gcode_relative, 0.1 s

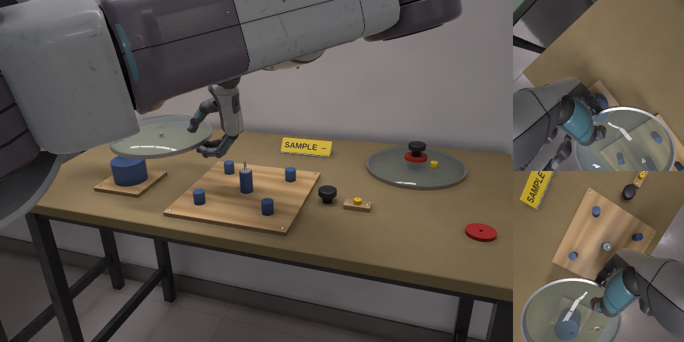R 721 -85 157, 9 82 -56, -6 -56 -83, 29, tips 21 35 153, 30 84 155, 6 85 155. L 747 146 158, -9 -82 -56, -6 -56 83, 29, tips 21 -37 152, 30 -86 154, 6 -88 154. Camera -171 -568 525, 85 33 -42, 34 -94 -5

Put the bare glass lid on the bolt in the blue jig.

T1 G91 G1 X-1.4 Y-20.7 Z-0.2 A0.0 B0.4 C-1.4 S13.9
T2 G91 G1 X2.7 Y-21.2 Z-1.0 A0.3 B-0.1 C-1.0 S14.3
